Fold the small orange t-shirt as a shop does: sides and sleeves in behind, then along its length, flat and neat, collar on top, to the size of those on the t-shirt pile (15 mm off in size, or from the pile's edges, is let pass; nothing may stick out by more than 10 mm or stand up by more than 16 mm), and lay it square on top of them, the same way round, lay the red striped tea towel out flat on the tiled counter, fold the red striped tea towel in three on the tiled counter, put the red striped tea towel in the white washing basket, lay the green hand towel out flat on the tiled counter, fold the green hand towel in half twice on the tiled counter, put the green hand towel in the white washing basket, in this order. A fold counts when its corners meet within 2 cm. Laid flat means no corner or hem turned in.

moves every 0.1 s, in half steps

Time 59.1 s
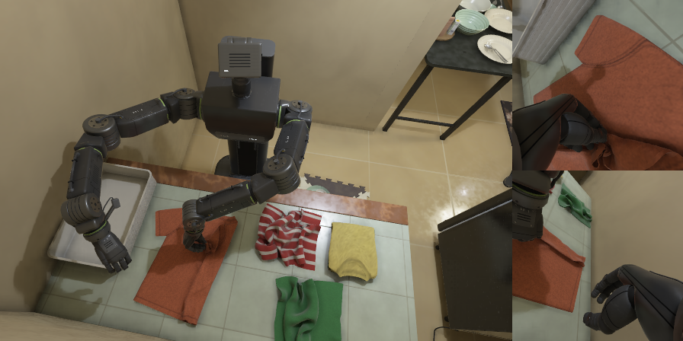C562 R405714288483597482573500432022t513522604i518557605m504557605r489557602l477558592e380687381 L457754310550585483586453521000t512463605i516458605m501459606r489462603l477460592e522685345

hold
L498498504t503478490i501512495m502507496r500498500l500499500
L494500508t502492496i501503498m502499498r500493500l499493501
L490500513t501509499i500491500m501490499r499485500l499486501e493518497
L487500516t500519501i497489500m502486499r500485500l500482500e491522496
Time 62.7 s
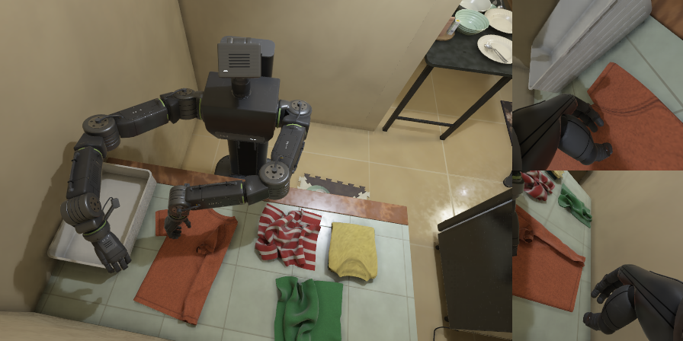C562 R405714288483597482573500432022t513522604i518557605m504557605r489557602l477558592e380687381 L440748321535593488593467519028t513481604i518440605m503440605r489440602l476438592e518695344

L544480488511502531500
L549480488512502533500
L551480487513502536500
L555484484514502539500
L557488483513504540500e603542494
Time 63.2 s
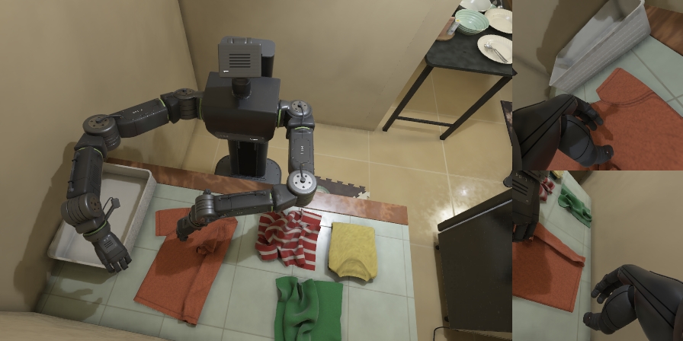C562 R405714288483597482573500432022t513522604i518557605m504557605r489557602l477558592e380687381 L449744318510599496598491515031t513483604i518439605m503439605r489438602l476436592e538699340

L562494483511506541500e602544500
L567498481504506541500e603550507
L571500481502506542500
L574502480499506543500
L567504481497506542500
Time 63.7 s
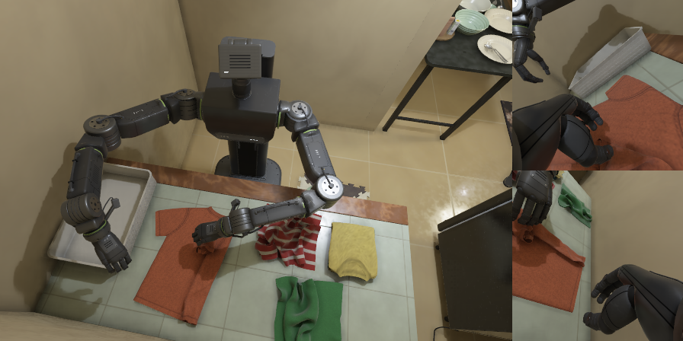C562 R405714288483597482573500432022t513522604i518557605m504557605r489557602l477558592e381688381 L462744314479598499597521510031t513483604i518439605m503439605r489438602l476436592e561710342

L557508483496506540500
L540512487497506533500
L525522491498504525500
L511542496497502516500
L500558500
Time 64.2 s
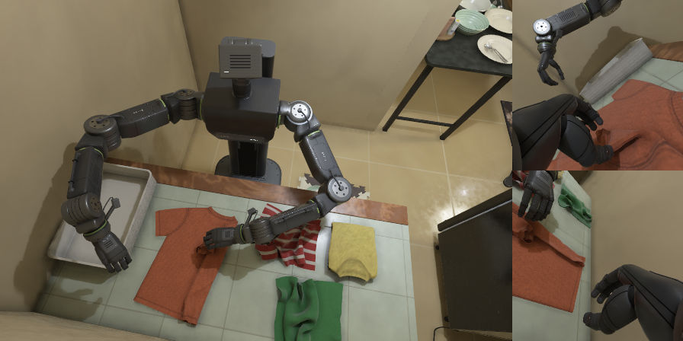C562 R405714288483597482573500432022t513522604i518557605m504557605r489557602l477558592e381688381 L468747311460592497591540506031t513483604i518439605m503439605r489438602l476436592e572723347

L497548501
hold
L499508502
Le496496498
hold
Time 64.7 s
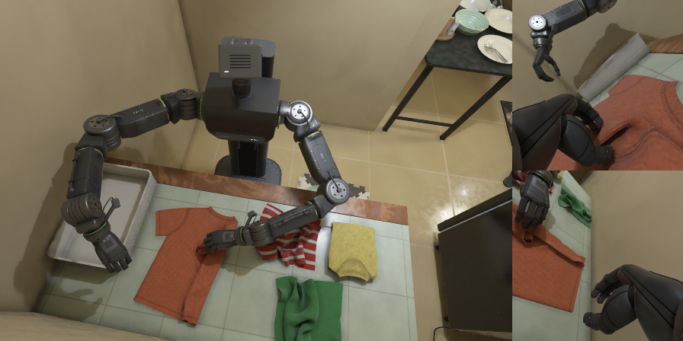C562 R405714288483597482573500432022t513522604i518557605m504557605r489557602l477558592e381688381 L468754311459591497591541506031t513483604i518439605m503439605r489438602l476436592e571727348

hold
hold
L497500501
L493502501
L488504502501502498500
L487502501
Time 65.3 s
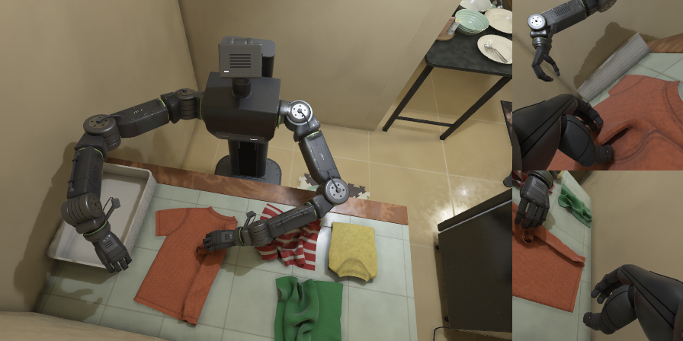C562 R405714288483597482573500432022t513522604i518557605m504557605r489557602l477558592e380688381 L467754311459591497591541506031t513483604i518439605m503439605r489438602l476436592e570726348

L487500501
L487500501
hold
hold
hold
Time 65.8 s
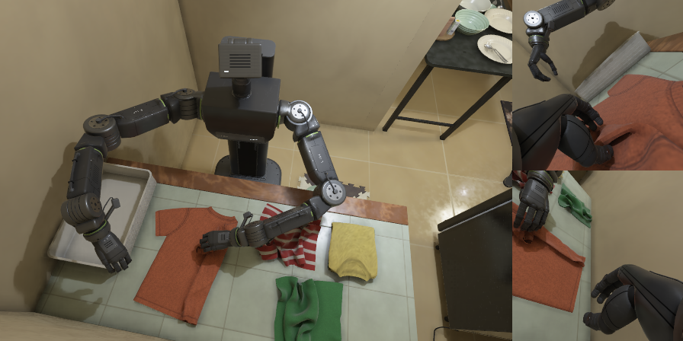C562 R405714288483597482573500432022t513522604i518557605m504557605r489557602l477558592e380688381 L464755311460592498591540506031t513483604i518439605m503439605r489438602l476436592e568726347

hold
Lt500495500i500504500m500505500r500506500l500505500
L504498502
Lt500495500i500504500m500505500r500506500l501505500
L504496502t500496500i500504500m500505500r500506500l501505500
L506496502499498502500t500496500i500504500m500505500r500506500l500505500
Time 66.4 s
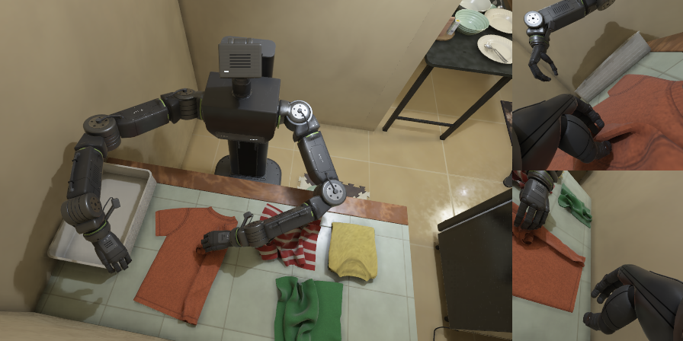C562 R405714288483597482573500432022t513522604i518557605m504557605r489557602l477558592e380688381 L464754310460592498591540506019t513477604i518445605m503446605r489447603l477444592e568726347

Li500504500m500505500r500506500l500505500
L506498502t500496500i500505500m500505500r500506500l500505500
Lt500496500i500505500m500505500r500506500l500505500
L504498502t500496500i500505500m500505500r500506499l500505500
L503498503t500496500i500505500m500505500r500506499l500505500
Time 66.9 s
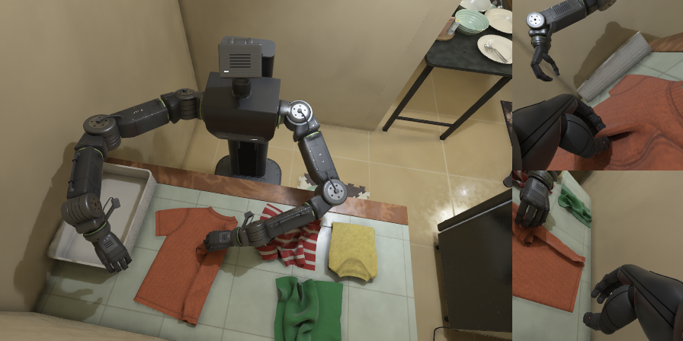C562 R405714288483597482573500432022t513522604i518557605m504557605r489557602l477558592e380688381 L465754310459591497591541506006t513471604i518452605m503454605r489456602l477452592e569726347

L503498503t500496500i500505500m500505500r500506500l500505500
Lt500495500i500505500m500505500r500505500l500505500
Lt500495500i500506500m500505500l500505500
Lt500495500i500506499m500505500l501505500
Lt500493499i500507498
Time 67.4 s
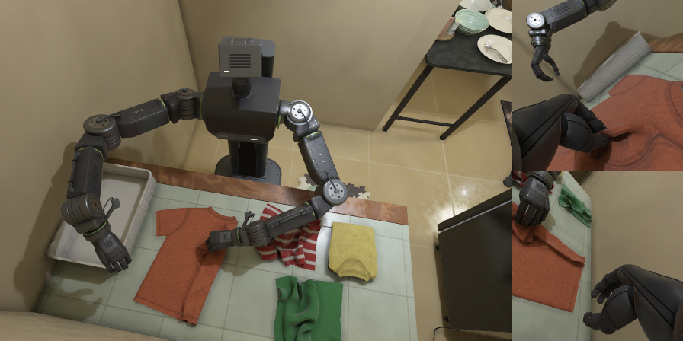C562 R405714288483597482573500432022t513522604i518557605m504557605r489557602l477558592e380688381 L465754311459591497591541506000t513469606i518457606m503459607r489462602l477459592e569726347

Li499505498m500503498
Lt501485495i498509497m501505497
Lt502478491i498512495m501507496
Lt502476490i498513494
hold
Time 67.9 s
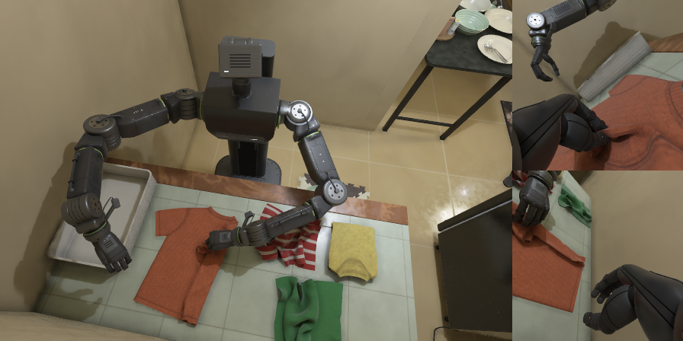C562 R405714288483597482573500432022t513522604i518557605m504557605r489557602l477558592e380688381 L465754311459591497591541506000t513467605i521458605m503460606r489462602l477461592e569726347

Li495512495
hold
hold
Lt502478491
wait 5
L498490506501502494500
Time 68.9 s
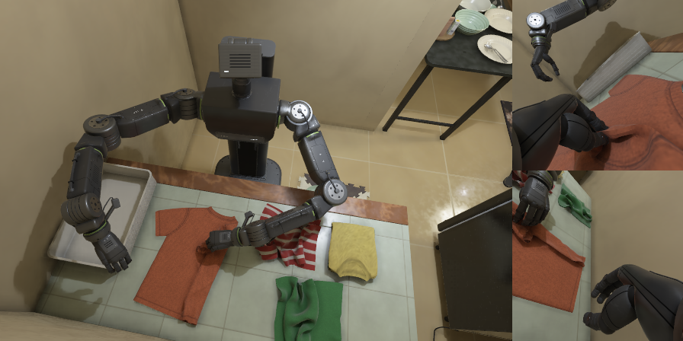C562 R405714288483597482573500432022t513522604i518557605m504557605r489557602l477558592e380688381 L465754311459591497591541506000t513467605i521459605m502460606r489462602l477461592e569726347

L493484510501506487500
L488476512502508481500
L487476516501508478500
L486480518499510476500
L485486520498512473500
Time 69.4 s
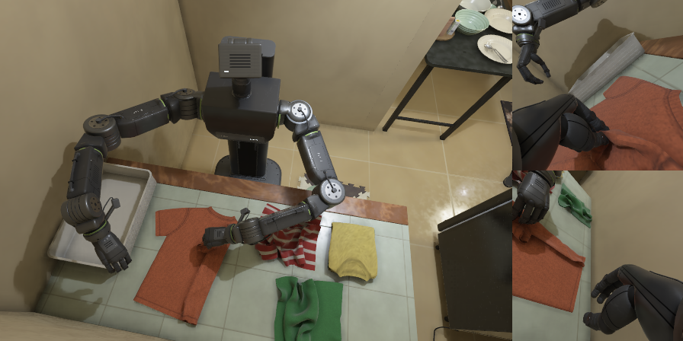C562 R405714288483597482573500432022t513522604i518557605m504557605r489557602l477558592e380688381 L463751313471596500596529502000t513467605i521459605m502460606r489462602l477461592e565720344

L482492521498514473500
L482494523498516473500
L480496522497516471500e447464486
L482496523497516471500e443462486
L482498523497516471500e442462488
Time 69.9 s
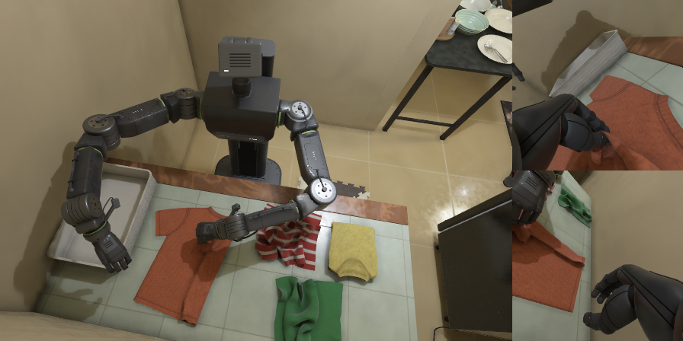C562 R405714288483597482573500432022t513522604i518557605m504557605r489557602l477558592e380687381 L460750317491600501599509491000t513467605i521459605m502460606r489462602l477461592e555712341

L481498524497518471500
L482500523495518472500
L482502521495518472500
L484508522494518473500
L485512520493516475500
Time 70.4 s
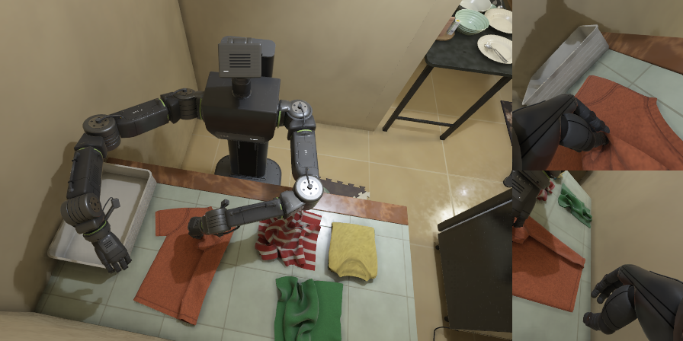C562 R405714288483597482573500432022t513522604i518557605m504557605r489557602l477558592e380687381 L456751321512599498597488478000t513467605i521458605m502460606r489462602l477461592e543707340

L486514518495516476500
L488516517494514478500e446478503
L489516515495514481500e450474505
L492514514494512482500e456476505
L495508511
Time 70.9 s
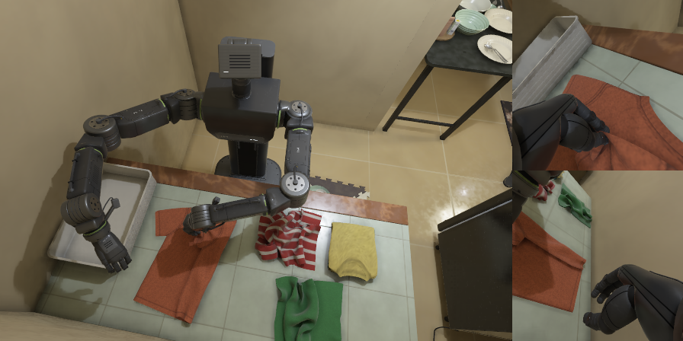C562 R405714288483597482573500432022t513522604i518557605m504557605r489557602l477558592e381688381 L453754324527596492591472468000t513467605i521458605m502460606r489462602l477461592e533702340

L499504506
hold
hold
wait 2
L504500500
L508500497498496499500
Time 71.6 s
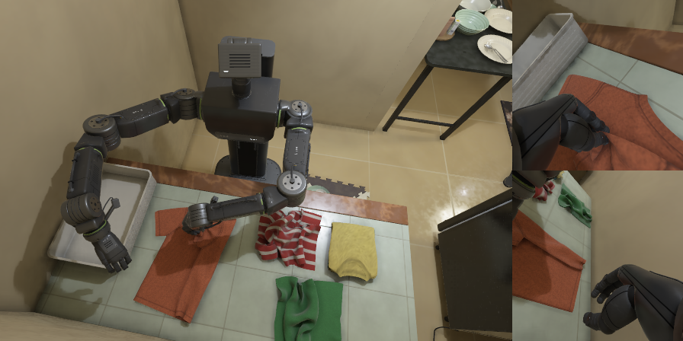C562 R405714288483597482573500432022t513522604i518557605m504557605r489557602l477558592e380687381 L453755325529595491589469467000t513467605i521458605m502460606r489462602l477461592e531701340

L509500493497494501500
L512500492497492501500
L513500490497492501500
L515502491497492501500
L515502491497492501500
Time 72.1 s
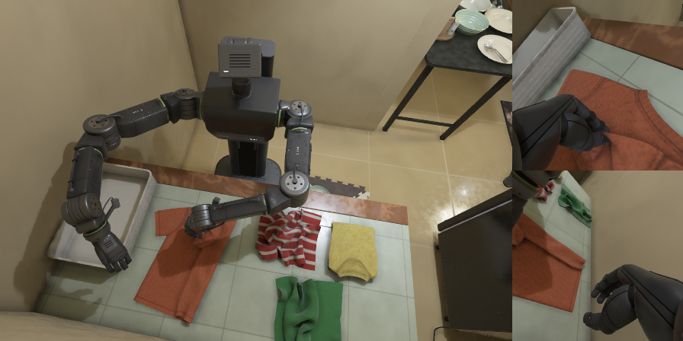C562 R405714288483597482573500432022t513522604i518557605m504557605r489557602l477558592e380687381 L455755323529595491591469472000t513467605i521458605m502460606r489462602l477461592e534701340

L515502491497492501500
L515500489497492501500
L515500491497492501500
L512500492497492501500
L511500494
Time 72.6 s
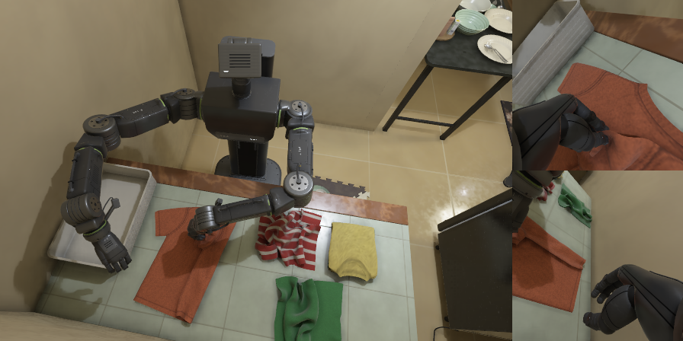C562 R405714288483597482573500432022t513522604i518557605m504557605r489557602l477558592e380687381 L458756320529595491593470479000t513467605i521458605m502460606r489462602l477461592e537701340

L509500495498496499500
hold
hold
hold
R515508500502500496500t500499500i500501500m500501500r500502500l500501500
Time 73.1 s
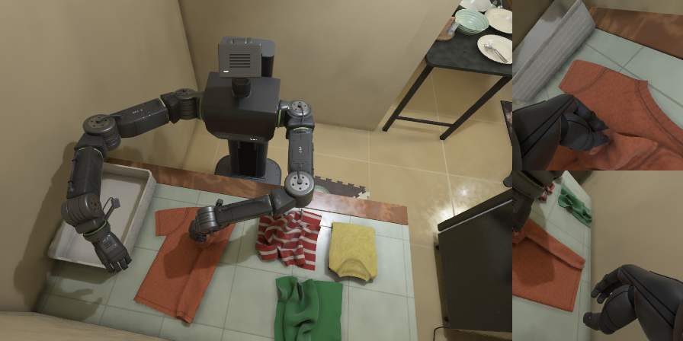C562 R405714288483597482573500432022t513522604i518557605m504557605r489557602l477558592e380687381 L459756319530595490593469480000t513467605i521458605m502460606r489462602l477461592e537701340

R528520497501498492500
R538530492502498490500
R543536492501496487500
R547538492502496486500
R551542493503496484500
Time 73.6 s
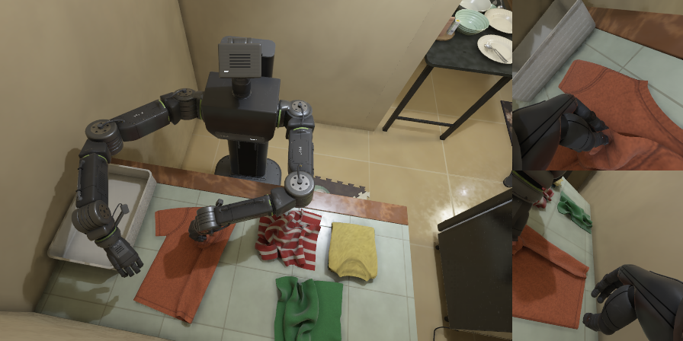C562 R413721286492598484574495433024t513521604i518558605m504557605r489559602l476559592e381691379 L459756319530595491593469480000t513467605i521458605m502460606r489462602l477461592e537701340

R553546492501496483500
R555548493501496483500
R557552494501496483500
R556554496502496481500e510532482
R556556496502496481500e512532481
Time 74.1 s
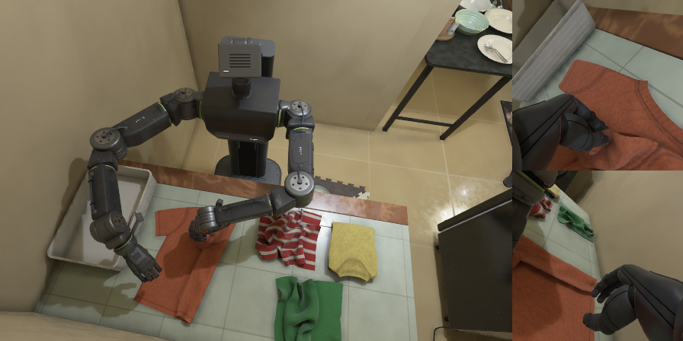C562 R425732284505599485575486435024t513521604i518558605m504557605r489559602l476559592e383697375 L459756319530595491593469480000t513467605i521458605m502460606r489462602l477461592e537701340

R556556496502496481500e514532482
R557558498502494481500
R556558500499494482500
R555556504494494482500
R554554506490496483500
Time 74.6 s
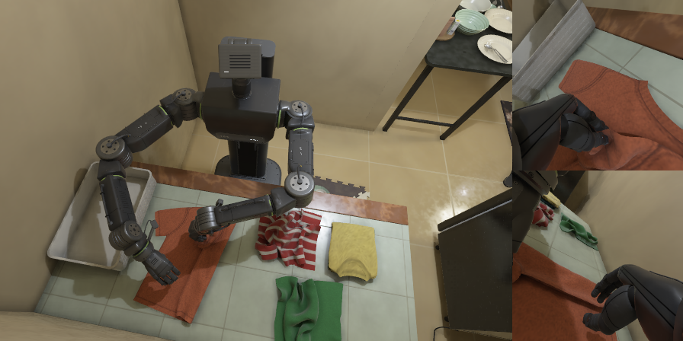C562 R437744284518597485575476438024t513521604i518558605m504557605r489559602l476559592e385705373 L459756319530595491593469480000t513467605i521458605m502460606r489462602l477461592e537701340

R550554506487496484500
R546554504487496486500
R539552499
R533546494496498494500
R535532485
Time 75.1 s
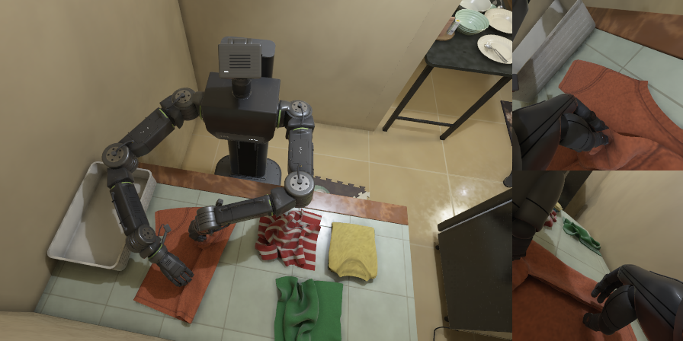C562 R445755283526594479574467442024t513521604i518558605m504557605r489559602l476559592e386715372 L459756319530595490593469480000t513467605i521458605m502460606r489462602l477461592e537701340

R535514478
R529504484
hold
R507498499
R502498501
hold
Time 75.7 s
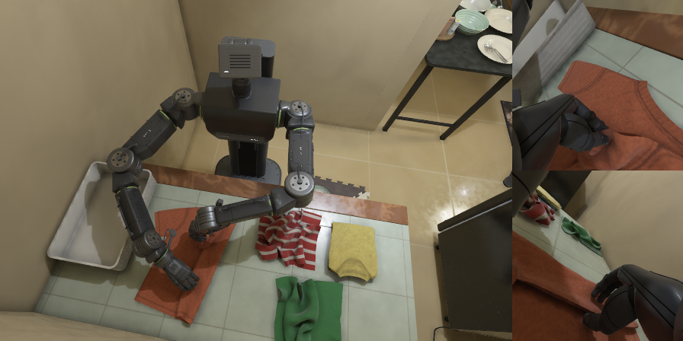C562 R450757280527594479574466442024t513521604i518558605m504557605r489559602l476559592e390716369 L459756319530595490593469480000t513467605i521458605m502460606r489462602l477461592e537701340

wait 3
R499500502
hold
hold
R501498503
hold
hold
R504498502t500505500i500495500m500495500r500494500l500495500
hold
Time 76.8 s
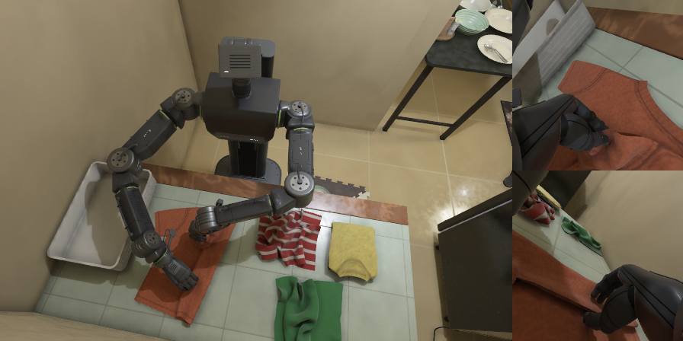C562 R449757280527594479574466442019t513523604i518555605m504555605r489555602l476557592e390716369 L459756319530595491593469480000t513467605i521458605m502460606r489462602l477461592e537701340

R504500500t500505500i500495500m500495500r500494500l501494500
R504500500498500499500t500504500i500495500m500495500r500494500l501494500
Rt500504500i500495500m500495500r500494500l500494500
R504498502t500504500i500495500m500495500r500494500l500494500
Rt500504500i500494500m500494500r500494500l500494500
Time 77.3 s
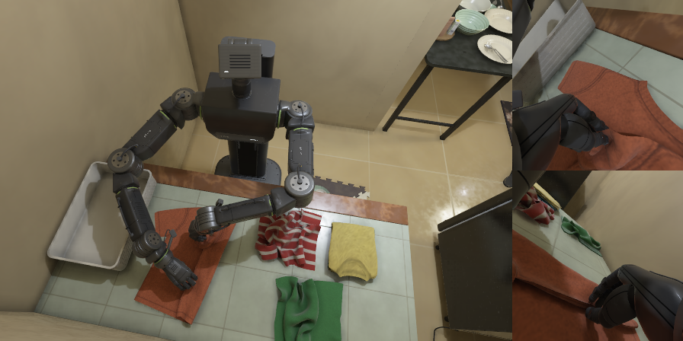C562 R450757280527594479574465442005t513530605i518548606m504547606r489546603l477547592e390717369 L459756319530595491593469480000t513467605i521458605m502460606r489462602l477461592e537701340

Rt500505500i500494500m500494500r500494500l500494500
Rt500505500i500494500m500494500r501494499l500494500
Rt500505500i500494499m500494500r501495499
Rt500507500i499494498m500495499l501497499
Rt500507499i499496499m500498499
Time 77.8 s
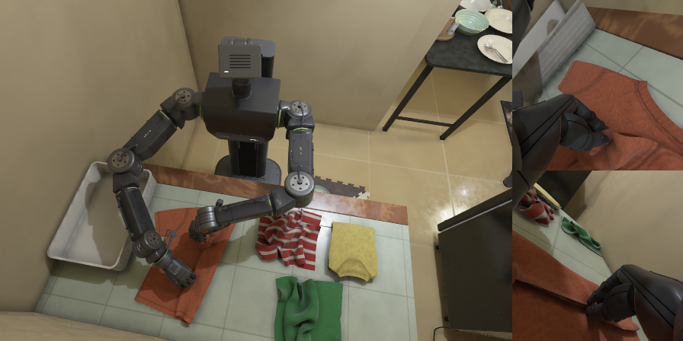C562 R450757280527594479574465442000t512531606i518543606m503541607r490539602l477540592e390717369 L459756319530595491593469480000t513467605i521458605m502460606r489462602l477461592e537701340

Rt501512496i499492497m500495497
Rt502519493i499488495m500493496
Rt502523492i498488495m501492496
hold
hold
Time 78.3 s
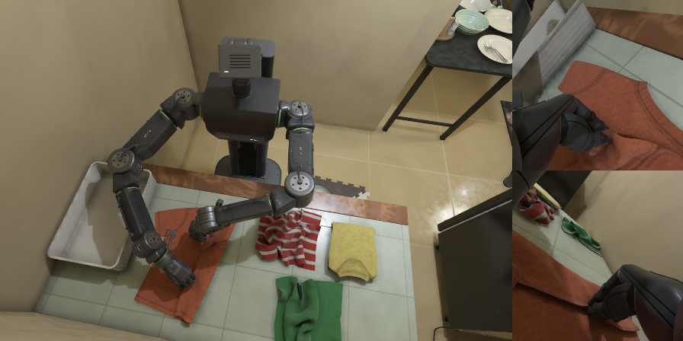C562 R450757280527594479574465442000t510532606i515541605m504542607r490538602l477540591e390717369 L459756319530595491593469480000t513467605i521458605m502460606r489462602l477461592e537701340

hold
R504498500
R507498499e511496489
R512498497
R512498497
R515498496
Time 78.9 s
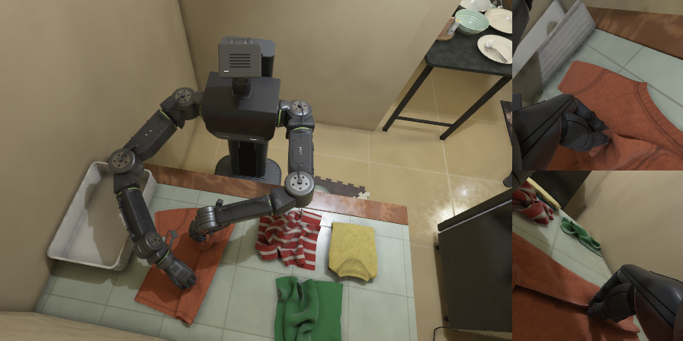C562 R451757279527594479574465442000t510532606i515541605m504542607r490538602l477540591e392716368 L459756319530595491593469480000t513467605i521458605m502460606r489462602l477461592e537701340

R513498495
R513498495499500502500
R515498496
R515498496
R513498495
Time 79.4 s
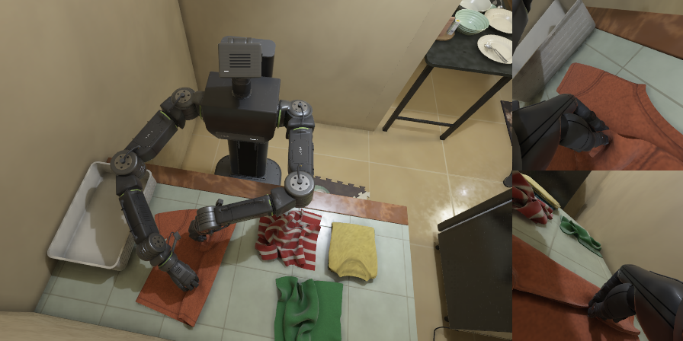C562 R454757277527594479574466442000t510532606i515541605m504542607r490538602l477540591e394716366 L459756319530595491593469480000t513467605i521458605m502460606r489462602l477461592e537701340

R513498495
R511498496
hold
R504498500
hold
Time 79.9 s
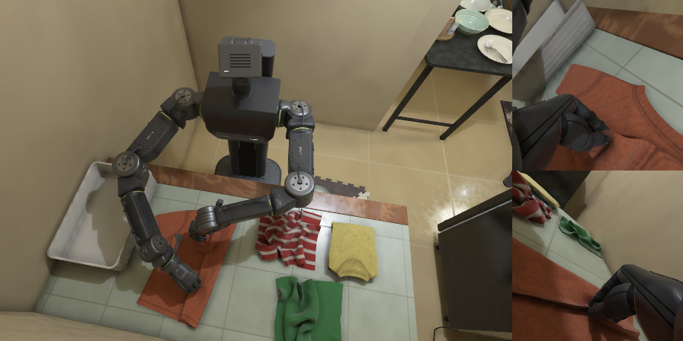C562 R455757276527594479574466442000t510532606i515541605m504542607r490538602l477540591e395716365 L459756319530595490593469480000t513467605i521458605m502460606r489462602l477461592e537701340

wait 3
L501502503
L501504503
L501506503
L501508503
L501508503
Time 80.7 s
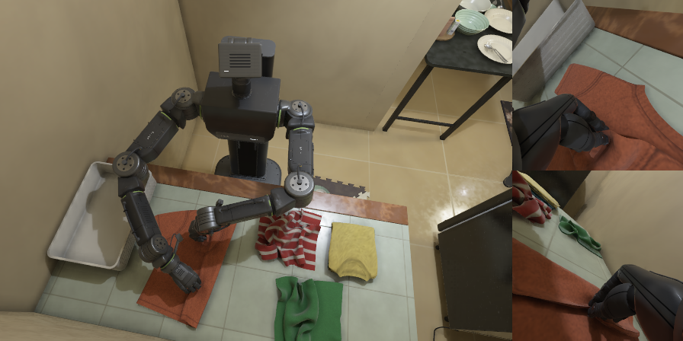C562 R455757276527594478574466442000t510532606i515541605m504542607r490538602l477540591e396716365 L459757319530595491593469480000t513467605i521458605m502460606r489462602l477461592e537702340

L501508503
L501508503499500502500
L501508503
L501506503
L501498503
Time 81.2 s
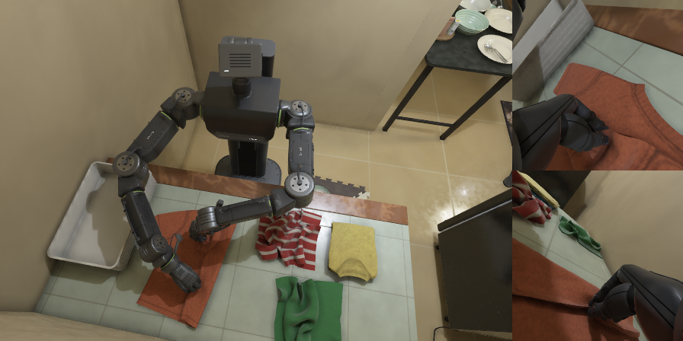C562 R455757276527594478574466442000t510532606i515541605m504542607r490538602l477540591e396716365 L458758320529595490593470481000t513467605i521459605m502460606r489462602l477461592e537702340

hold
hold
hold
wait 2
R504496502
R504492502
